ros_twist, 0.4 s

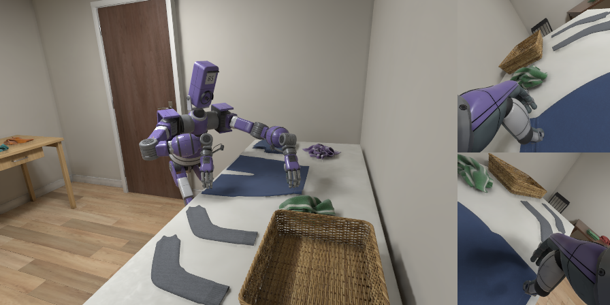R 547 -153 830, 1 -1 -100, 87 -49 1, 41, tips 15 19 124, 21 75 125, 4 75 126, -12 76 122. L 773 171 830, 5 -3 -100, -89 44 -6, 41, tips 15 -19 124, 21 -75 125, 4 -75 125, -12 -76 122. Base. Camera 1723 -689 1393, -84 46 -30, 50 87 -5

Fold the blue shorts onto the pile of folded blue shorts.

right_twist: {linear: {x: 0.000, y: 0.004, z: -0.050}, angular: {x: 0.01, y: 0.00, z: -0.04}}
right_gripper: {position: 0.041}
right_thumb: {thumb_x: 0.000, thumb_y: 0.000, thumb_z: 0.000}
right_index: {index_x: 0.000, index_y: 0.000, index_z: 0.000}
right_middle: {middle_x: 0.000, middle_y: 0.000, middle_z: 0.000}
right_ring: {ring_x: 0.000, ring_y: 0.000, ring_z: 0.000}
left_twist: {linear: {x: -0.003, y: 0.003, z: -0.050}, angular: {x: 0.03, y: 0.03, z: 0.05}}
left_gripper: {position: 0.042}
left_thumb: {thumb_x: 0.000, thumb_y: 0.000, thumb_z: 0.000}
left_index: {index_x: 0.000, index_y: 0.000, index_z: 0.000}
left_middle: {middle_x: 0.000, middle_y: 0.000, middle_z: 0.000}
left_ring: {ring_x: 0.000, ring_y: 0.000, ring_z: 0.000}
cmd_vel: {linear: {x: 0.000, y: 0.000}, angular: {z: 0.000}}
